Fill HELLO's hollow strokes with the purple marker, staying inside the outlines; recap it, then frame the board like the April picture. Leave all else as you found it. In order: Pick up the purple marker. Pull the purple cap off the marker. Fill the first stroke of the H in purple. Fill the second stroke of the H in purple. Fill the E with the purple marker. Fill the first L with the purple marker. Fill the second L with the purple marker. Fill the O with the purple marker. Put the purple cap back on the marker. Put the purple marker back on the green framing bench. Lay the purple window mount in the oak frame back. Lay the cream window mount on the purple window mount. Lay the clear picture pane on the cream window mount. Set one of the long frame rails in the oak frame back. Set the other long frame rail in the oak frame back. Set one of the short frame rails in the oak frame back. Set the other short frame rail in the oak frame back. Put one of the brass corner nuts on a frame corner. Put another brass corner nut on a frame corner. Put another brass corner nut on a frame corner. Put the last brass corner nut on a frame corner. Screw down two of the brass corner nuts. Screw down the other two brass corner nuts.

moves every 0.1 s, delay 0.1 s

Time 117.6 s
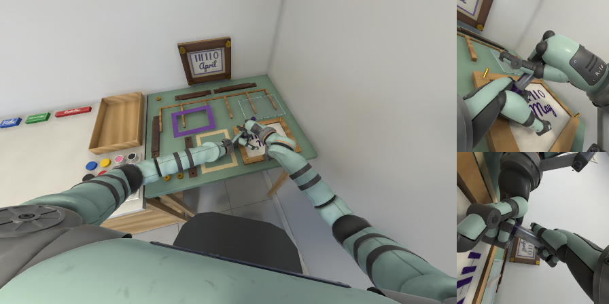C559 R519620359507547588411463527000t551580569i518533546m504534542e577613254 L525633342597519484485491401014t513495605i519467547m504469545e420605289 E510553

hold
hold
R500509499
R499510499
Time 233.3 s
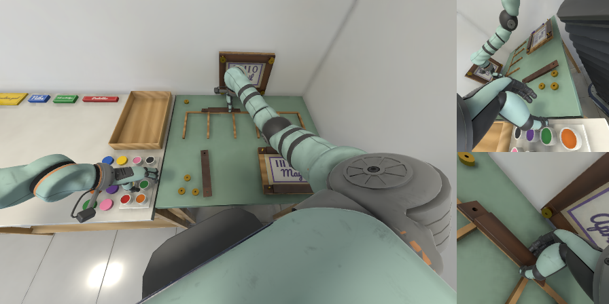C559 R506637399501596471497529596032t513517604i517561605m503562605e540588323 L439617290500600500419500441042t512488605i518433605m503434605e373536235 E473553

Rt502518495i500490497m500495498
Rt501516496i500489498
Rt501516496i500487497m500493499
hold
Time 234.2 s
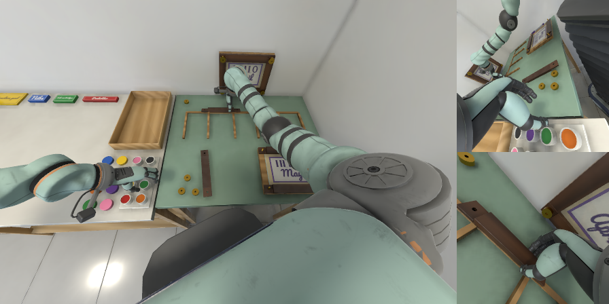C559 R506637399501596470497530595027t513520604i518559605m503560605e540588323 L440616290500600500419500441042t512488605i518433605m503434605e372541232 E473553

R500476498e491473496 L500479498501500500500e499533474
R500477497e489468497 L500479498e504528479
R500484497e490472498 L501484498e508528484
R501494498500499499500e492483500 L500493500e509531488
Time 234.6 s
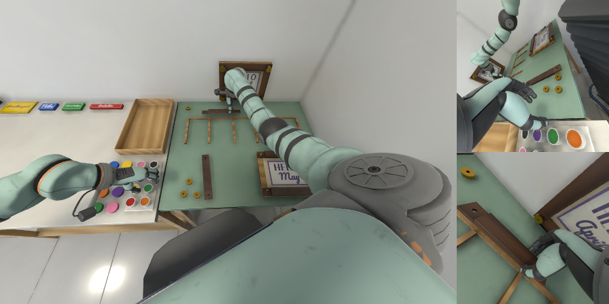C557 R505637403501596471496529596027t513520604i518559605m503560605e535586325 L438617293500600501419501441042t512488605i518433606m503434605e371562226 E473553

Re494495500 Le506523494
hold
L501498500500500500500
R501497499
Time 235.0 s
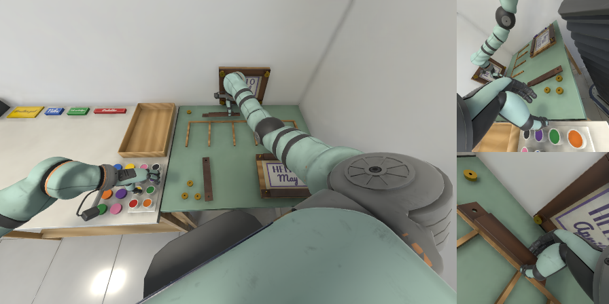C557 R504639403502596471496529596027t513520604i518559605m503560605e533586325 L437618294500600501419501441042t512488605i518433605m503434605e372569224 E473553

hold
L502498498500500500500
L504498497499501498500
L509497496498502494500
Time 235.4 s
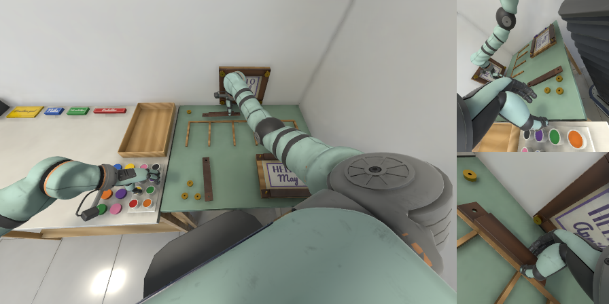C557 R504639403502596471496529596027t513520604i518559605m503560605e533587325 L438618293501600500419501441042t512488605i518433606m503434605e372570225 E473553

L514496494497503491500
L518494492496504488500e501504502
L522491491496505484500e501504502
L525488491496505480500e503507501
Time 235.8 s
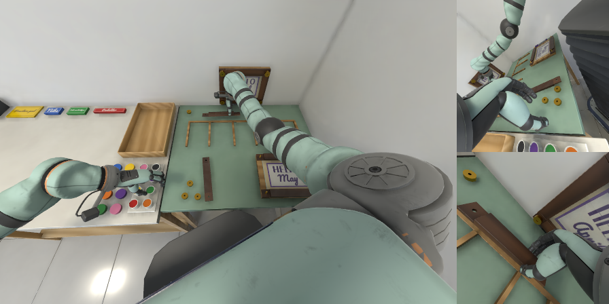C557 R504638403502596471496529596027t513520604i518559605m503560605e533587325 L446615290520598494417513446042t512488605i518433606m503434605e373571225 E473553

L527483492496504477500e504508501
L527479495496502475500e504509501
L525475499496500473500e504511501
L522471503496497471500e505512500
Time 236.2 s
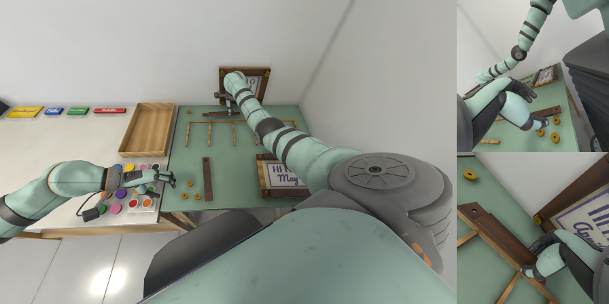C557 R504639403502596471496529596027t513520604i518559605m503560605e533587325 L457608288549586487423536448042t512488605i518433606m503434605e374575225 E473553

L518468508496494470500e505512500
L512467514496490470500e506513500
L505470520494487470500e506514499
L498474525493484472500e507514499
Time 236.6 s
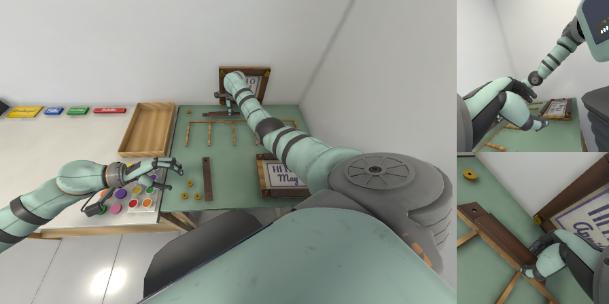C557 R504638403502596471496529596027t513520604i518559605m503560605e533587325 L465592294586551492456563435042t512488605i518433606m503434605e376579225 E473553

L493479528491482474500e507514499
L488486530489481477500e508514499
L484494530486481480500e508514498
L483502528485482482500e508513498
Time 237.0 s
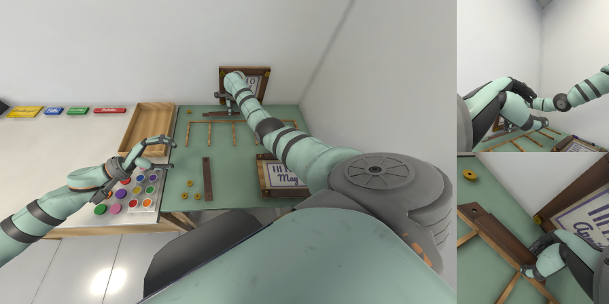C557 R504639403502596471496529596027t513520604i518559605m503560605e533586325 L460585308597519511498558419042t512488605i518433606m503434605e379585224 E473553

L483509526484483484500e507513499
L484514523482486487500e507512499
L486518519482488489500e507511498
L489519514483490490500e507510498
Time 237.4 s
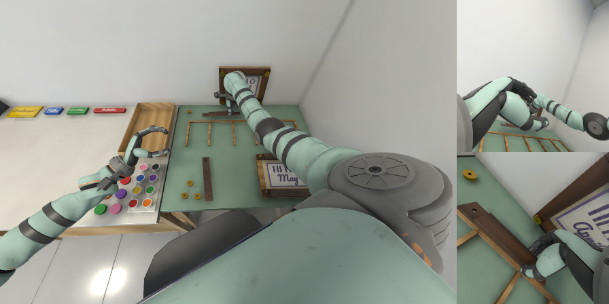C557 R504638403502596471496529596027t513520604i518559605m503560605e533586325 L453590319596506528524536410042t512488605i518433606m503434605e382589223 E473553

Rm501493498 L492519510484492491500e506509498
L494517507486494493500e505507499
L496516504488496494500e504506499
L498513503490498495500e503505500
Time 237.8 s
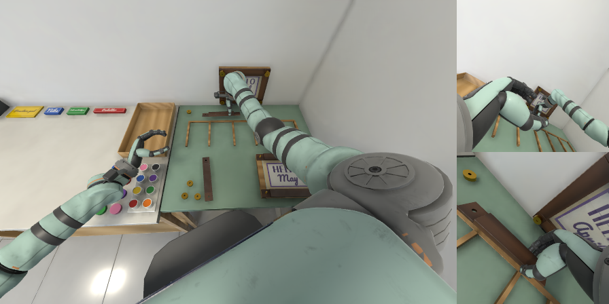C557 R504639403502596471496529596027t513520604i518559605m504560605e533587325 L450599324593501537537509408042t512488605i518433606m503434605e384592223 E473553

L499509502493499496500e503504500
L499505500495499497500e502502500
hold
hold
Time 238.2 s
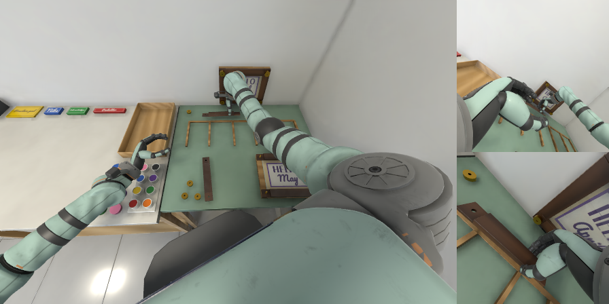C557 R504639403502596471496529596027t513520604i518559605m504560605e533586325 L449603324592500538538500408042t512488605i518433606m503434605e385594222 E473553

hold
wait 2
L502498499
L503498499
hold
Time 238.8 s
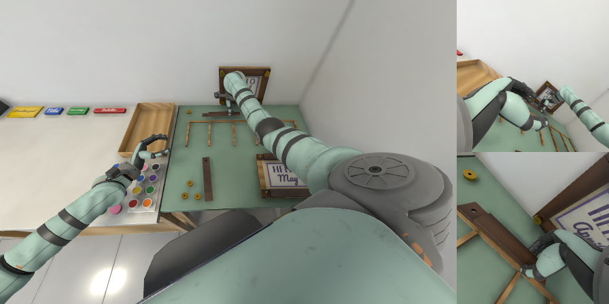C557 R504639403502596471496529596027t513520604i518559605m504560605e533586325 L449603325592500538538500408042t512488605i518433606m503434605e385594222 E473553

hold
hold
R494494487499500508500 Lt501503500i500497500m501497500
R488490475498500515500
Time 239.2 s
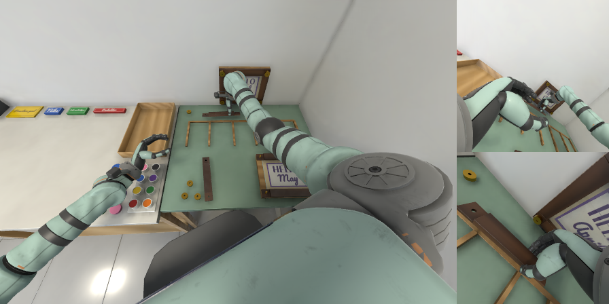C557 R503638401497596471494529596027t513520604i518559605m504560605e534589323 L449603325592500538538500408043t512488605i518433606m503433605e385595222 E473553

R486489470499500517500 Li500498500
R486488470499500517500 Lt500501500m500499500
R486489471498499517500e508522480
R486489471498499518500e516520483
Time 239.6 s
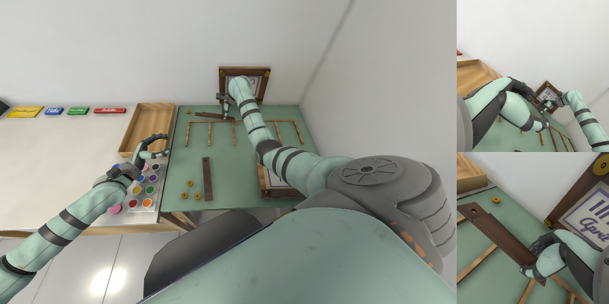C557 R495633388471591469486528595027t513520604i518559605m504560605e536602313 L449602325592500538538500408047t513491605i518431606m504431605e385594222 E473553

R486489471498499518500e516518482
R486489471498499518500e515516481
R485490470498499518500e514515481
R485490470498499518500e515515481
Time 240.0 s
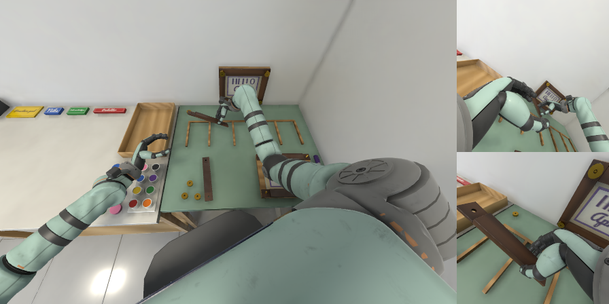C557 R489629377451581468479525594027t513520604i518559605m504560605e543610304 L449602325592500538538500408047t513491605i518431606m504431605e385594222 E473553

R485490471498499518500e514513481
R485490471498499518500e515512480
R485490471498499518500e513511480
R485490471498499518500t502516496m500493497e513510479
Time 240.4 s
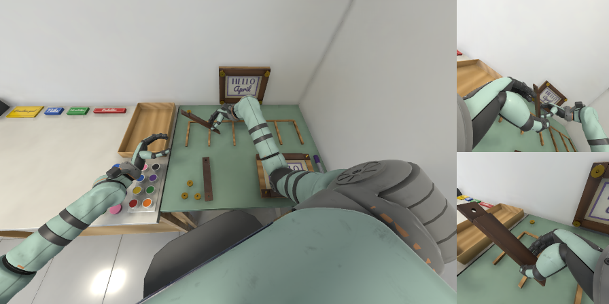C557 R482625365432565466472521594027t513520604i518559605m504560605e549616295 L449602325592500538538500408047t513491605i518431606m504431605e385595222 E473553

R484490470498499518500e515509480
R485490470498499518500e515508481
R485491471498499518500e510508479
R485491472498500518500e509506480
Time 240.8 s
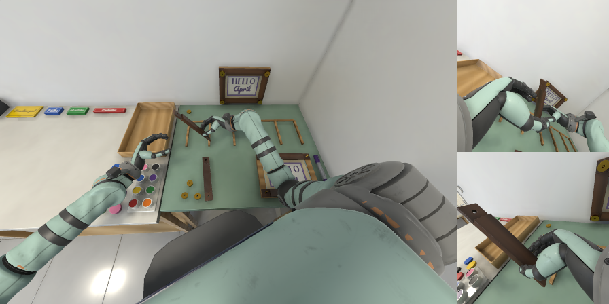C557 R473620350417541463466514593027t513520604i518559605m504559604e555619286 L449602325592500538538500408047t513491605i518431606m504431605e385595222 E473553

R485491472498500518500e511504482
R485491471499499518500e512503484
R485491471499499518500e507504483
R485491472498499517500e502504483
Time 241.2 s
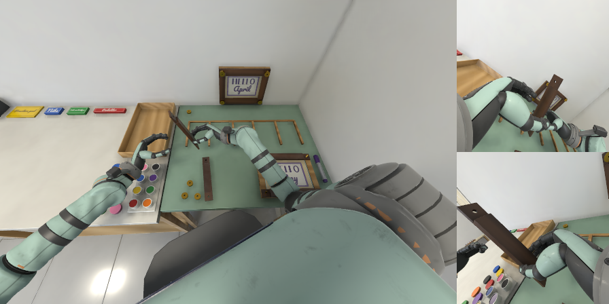C557 R467616340410520462463507593027t513520604i518559605m504559604e559621277 L449602325592500538538500408047t513491605i518431606m504431605e385594222 E473553

R486492474498499515500e501503486
R488493478499499513500e501501489
R492495485499500510500e501501494
R496496491500500506500e501500498
